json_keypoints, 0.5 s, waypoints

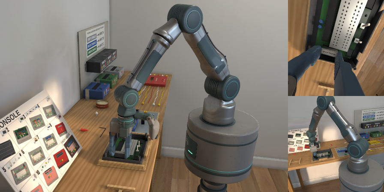R 517 185 33, 0 1 -100, -94 35 0, 43. Base. Camera 675 1180 660, -21 -91 -35, -98 21 4
{"arm": {"points": [517.1, 184.0, 152.6, 546.9, 174.5, 32.6, 488.1, 196.2, 32.6]}, "base": [0.0, 0.0, 0.000]}

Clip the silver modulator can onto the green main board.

{"arm": {"points": [516.4, 184.1, 141.9, 542.7, 176.0, 21.9, 491.4, 194.9, 21.8]}, "base": [-0.1, -0.1, 0.000]}
